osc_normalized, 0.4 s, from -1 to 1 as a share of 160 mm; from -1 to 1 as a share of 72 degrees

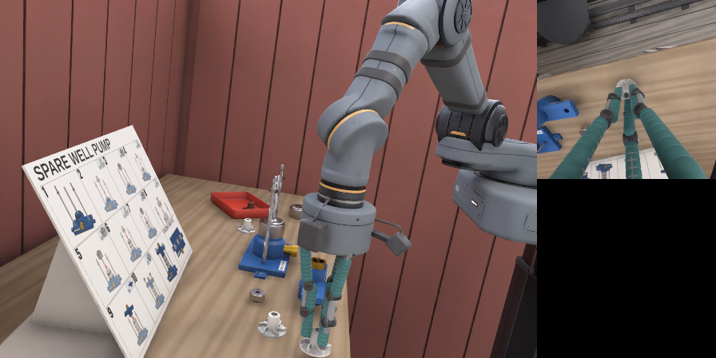R 429 401 52, 0 0 -100, -50 87 0, 17. Base. Camera 461 1018 410, 11 -97 -23, -98 -14 13

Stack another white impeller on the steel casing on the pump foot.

[0.020, -0.053, 0.543, 0.000, 0.000, 0.000, 0.80, 0.000, 0.000, 0.000]
